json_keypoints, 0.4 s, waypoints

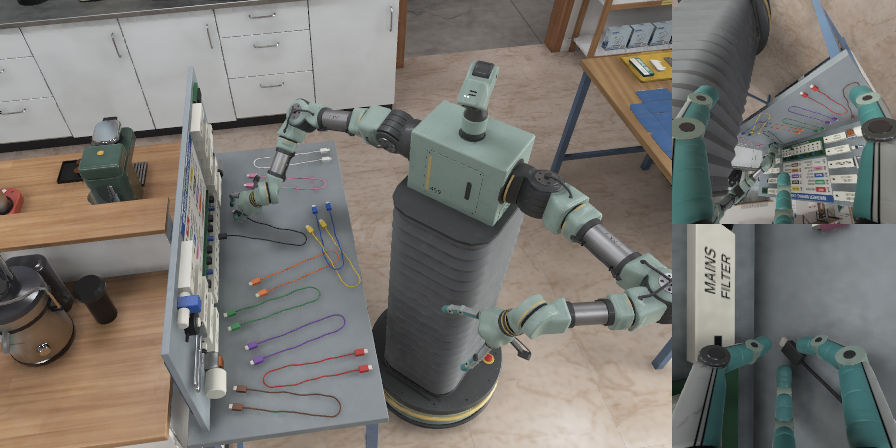R 263 -742 30, 7 -70 -71, -7 70 -71, 32, tips 0 -24 147, 21 12 146, -21 12 146. L 383 229 286, -2 -53 -85, 88 39 -27, 142, tips 0 82 147, 71 -41 147, -71 -41 147. Base. Camera 1120 437 1491, -51 -43 -74, -61 79 -4
{"right": {"points": [254.1, -657.8, 114.7, 264.5, -760.6, 48.4, 260.6, -723.7, 11.3], "thumb": [0.0, -24.2, 146.7], "index": [20.7, 12.2, 146.2], "middle": [-21.0, 12.3, 146.5]}, "left": {"points": [385.8, 292.9, 387.6, 454.3, 261.1, 264.0, 311.6, 197.7, 307.6], "thumb": [0.0, 82.0, 146.6], "index": [71.1, -41.0, 146.5], "middle": [-71.1, -41.0, 146.5]}, "base": [0.0, 0.0, 0.000]}

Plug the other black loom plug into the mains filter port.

{"right": {"points": [253.8, -657.6, 102.5, 264.5, -760.3, 36.2, 260.6, -724.0, -0.5], "thumb": [0.0, -24.3, 146.7], "index": [20.8, 12.4, 146.2], "middle": [-21.1, 12.5, 146.5]}, "left": {"points": [385.9, 293.8, 387.1, 454.4, 262.0, 263.5, 311.7, 198.6, 307.1]}}
